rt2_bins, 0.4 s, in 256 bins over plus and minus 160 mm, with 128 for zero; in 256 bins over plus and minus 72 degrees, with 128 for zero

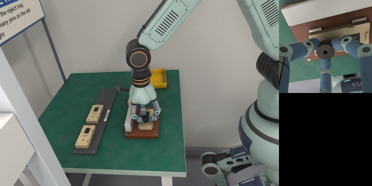R 411 70 852, 0 1 -100, -69 -72 -1, 23, tips 0 -19 147, 16 9 146, -18 11 146. Base. Camera 309 647 1376, 15 -80 -58, -99 -11 -10

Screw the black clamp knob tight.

0 128 128 128 127 128 92 240 128 128 128 128 128 128 128 128 128 128 128 128
